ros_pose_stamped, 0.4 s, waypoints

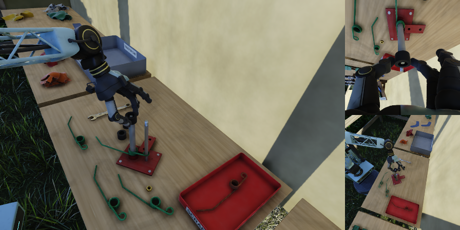R 615 270 235, 42 -23 -88, 61 79 8, 35, tips 0 -31 176, 30 94 177, 0 28 178, -30 95 176. Base. Camera 535 -294 716, 30 71 -64, 94 -33 9
pose: {position: {x: 0.6152, y: 0.2704, z: 0.2351}, orientation: {x: 0.321, y: 0.914, z: -0.041, w: 0.244}}
gripper: {position: 0.0352}
thumb: {thumb_x: 0.0000, thumb_y: -0.0307, thumb_z: 0.1756}
index: {index_x: 0.0303, index_y: 0.0940, index_z: 0.1768}
middle: {middle_x: 0.0000, middle_y: 0.0279, middle_z: 0.1778}
ring: {ring_x: -0.0303, ring_y: 0.0947, ring_z: 0.1765}
base: {forward: 0.0000, left: 0.0000, turn_left: 0.000}

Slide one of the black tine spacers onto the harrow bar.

pose: {position: {x: 0.6153, y: 0.2706, z: 0.1573}, orientation: {x: 0.321, y: 0.914, z: -0.041, w: 0.244}}
gripper: {position: 0.0202}
thumb: {thumb_x: 0.0000, thumb_y: -0.0230, thumb_z: 0.1736}
index: {index_x: 0.0303, index_y: 0.0943, index_z: 0.1765}
middle: {middle_x: 0.0000, middle_y: 0.0152, middle_z: 0.1742}
ring: {ring_x: -0.0303, ring_y: 0.0939, ring_z: 0.1767}
